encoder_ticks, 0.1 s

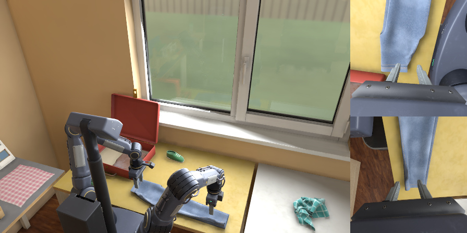R joints -30 -8 -55 121 -30 58 -103, 283 -387 109, 0 0 -100, 100 4 0, 47. L joints -18 21 26 121 -28 58 -25, 300 39 109, 0 0 -100, -100 -4 0, 44. Torso joints 419. Base. Camera -674 -630 1245, 78 35 -52, 39 -92 -3
1702,1958,1424,3423,1712,2711,882,47,1839,2290,2339,3422,1728,2708,1763,44,419,0,0,2048

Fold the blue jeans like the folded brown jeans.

1709,1969,1419,3420,1722,2703,907,47,1843,2285,2331,3424,1733,2701,1784,44,419,0,0,2048
